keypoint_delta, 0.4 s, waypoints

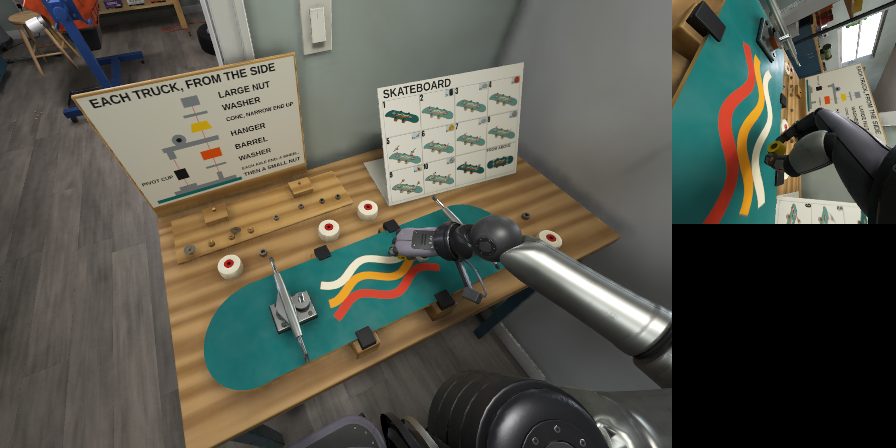R 134 527 333, -3 93 37, -98 -10 18, 9, tips 13 23 105, 13 52 106, 6 37 53, -9 35 47. Base. Head -25 52. Camera 634, 0 79 62, 100 0 0

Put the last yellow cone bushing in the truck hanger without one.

R471480520428511404451507411t501513496i502487496m500500500r499500499
